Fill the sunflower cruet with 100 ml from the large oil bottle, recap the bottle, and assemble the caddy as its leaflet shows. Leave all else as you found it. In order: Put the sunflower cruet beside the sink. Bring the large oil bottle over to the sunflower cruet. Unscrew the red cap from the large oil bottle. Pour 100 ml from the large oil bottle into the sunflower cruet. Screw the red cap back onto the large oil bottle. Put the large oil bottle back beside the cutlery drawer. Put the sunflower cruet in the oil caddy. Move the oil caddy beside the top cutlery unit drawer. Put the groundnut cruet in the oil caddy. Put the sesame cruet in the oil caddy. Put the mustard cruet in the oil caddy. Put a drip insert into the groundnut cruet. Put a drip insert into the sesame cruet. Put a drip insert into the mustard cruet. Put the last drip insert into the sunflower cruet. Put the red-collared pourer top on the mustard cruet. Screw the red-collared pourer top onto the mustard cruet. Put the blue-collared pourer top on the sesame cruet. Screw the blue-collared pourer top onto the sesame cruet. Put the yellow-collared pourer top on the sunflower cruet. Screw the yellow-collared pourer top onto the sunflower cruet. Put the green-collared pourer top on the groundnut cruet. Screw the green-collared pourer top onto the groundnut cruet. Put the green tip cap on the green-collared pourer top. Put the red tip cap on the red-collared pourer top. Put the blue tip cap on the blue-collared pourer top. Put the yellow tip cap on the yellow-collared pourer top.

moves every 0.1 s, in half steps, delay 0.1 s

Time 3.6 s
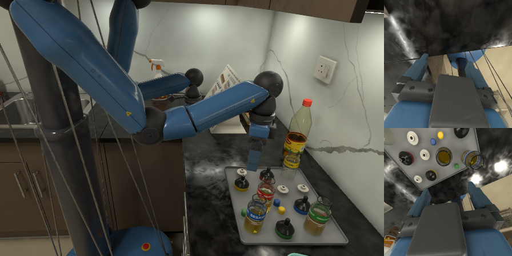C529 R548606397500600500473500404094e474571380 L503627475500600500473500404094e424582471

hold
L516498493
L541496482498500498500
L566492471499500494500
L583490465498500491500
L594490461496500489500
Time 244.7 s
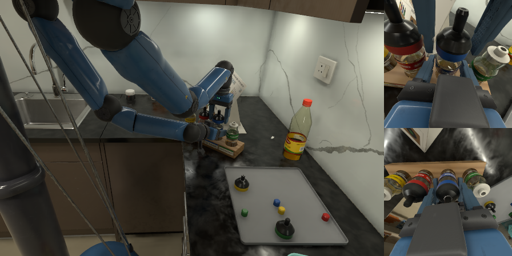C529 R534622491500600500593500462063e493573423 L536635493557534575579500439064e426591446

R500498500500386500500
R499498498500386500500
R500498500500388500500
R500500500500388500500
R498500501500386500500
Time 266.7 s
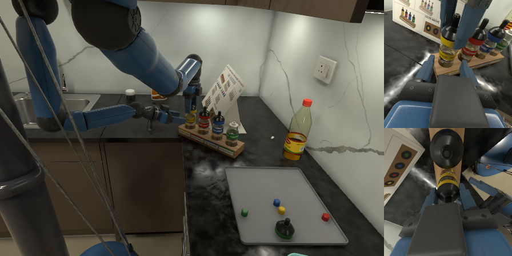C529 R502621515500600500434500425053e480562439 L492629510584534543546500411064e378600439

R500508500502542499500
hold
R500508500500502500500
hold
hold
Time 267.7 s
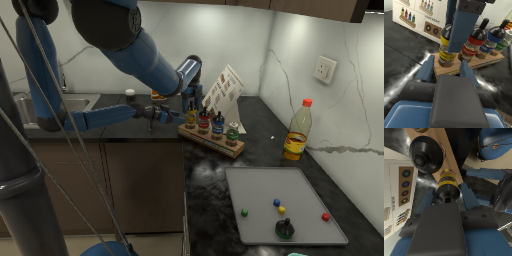C529 R502623516500600500422500438063e480562439 L492630510584534543546500411064e378600439

hold
R497496499502474499500 L504502501
R499492498502428499500 L513508508
R500494500500396500500 L521510514
R500498500498388501500 L526512515
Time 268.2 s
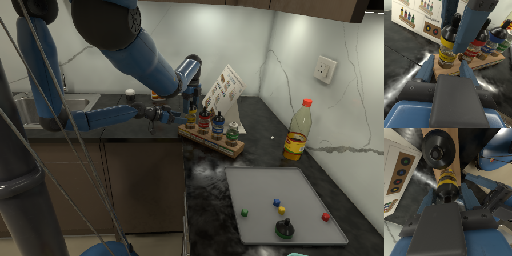C529 R502621515500600501449501414063e480563438 L494631511584534543546500411064e379600440

R500500500500388500500 L525512513
R500500500500386500500 L525510513
R499500498499386498500 L525508513
R500498500499386498500 L523508512
R500500500500386500500 L520508508
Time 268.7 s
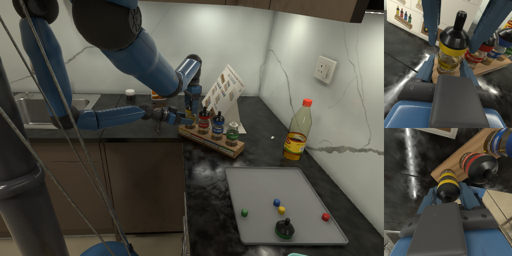C529 R502622515500600500562500422063e480562438 L502634516584534543546500411064e387600446

R500498500500386500500 L517506507
R499500498500386500500 L510506505
R499500498500386500500 L505502503
R500500500500388500500
R500498500499386498500
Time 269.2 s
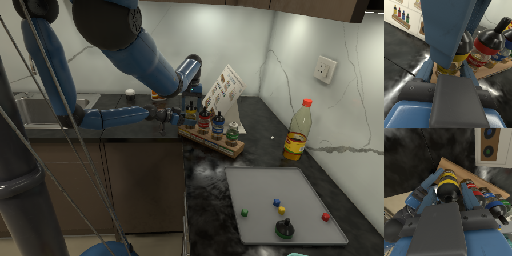C529 R502622515500600501600500510063e480563438 L505635517584534543546500411064e390600448

R500498500499386498500
R500500500500386500500
R500500500500388500500
R500500500500386500500
R499500498500386500500
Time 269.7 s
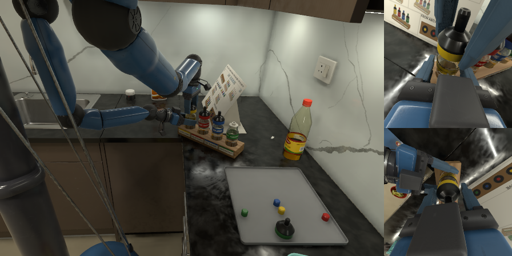C529 R502621516500600500537500593063e480562438 L504635517584534543546500411064e390600448

R499498498502386499500
R500498500502412499485 L498500501500498500482
R500500500500460500500
hold
hold
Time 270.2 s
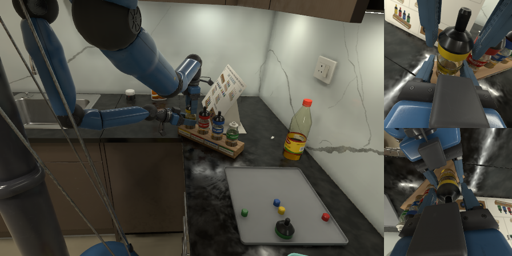C529 R502621515500600501465499594056e480562438 L504635517583534544546500411064e390600448

hold
L500498500
R499500498499526498494
R499500498500572500500
R499502498500604500500 L500498500500500500490
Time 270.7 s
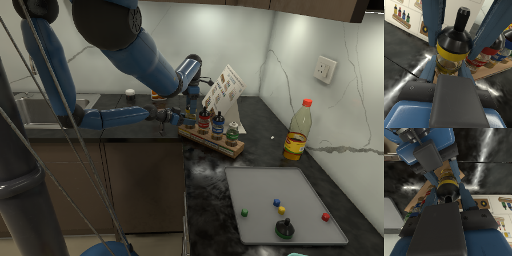C529 R502621516500600501481499598053e480563438 L504635517583534543546500411053e390600448

R499502498498612501500
R499502498498614501500
R499502498500614500500
R499502498500614500500
R499502498498614501500
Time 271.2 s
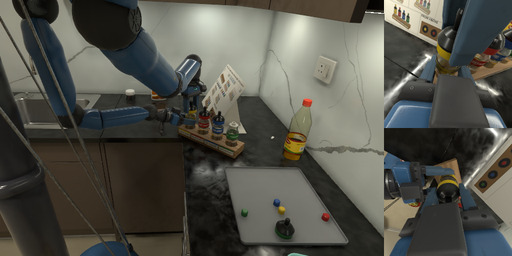C529 R502622516500600501585499553053e480563438 L504635517583534543546500411053e390600448

R499502498499612503500
R499502498501614502500
R499502498500614500500
R499502498500614500500
R497502499501614502500
